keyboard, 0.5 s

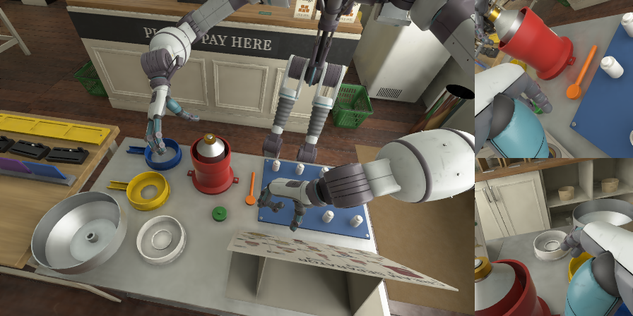R -172 551 556, 56 76 -32, -49 0 -87, 119, tips 21 -33 140, 30 148 141, 5 149 142. L 134 631 313, -16 96 -21, 78 0 -62, 65, tips 22 2 153, 22 -112 154, 9 -54 93. Camera 712, 2 77 64, 100 -3 0

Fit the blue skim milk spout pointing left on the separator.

R> a75 f59 w32 i15 j26 thumb 0 -3 -2 middle 0 -1 0 L> d1 r1 w1 x27 thumb 1 -16 -9 index 2 17 -15
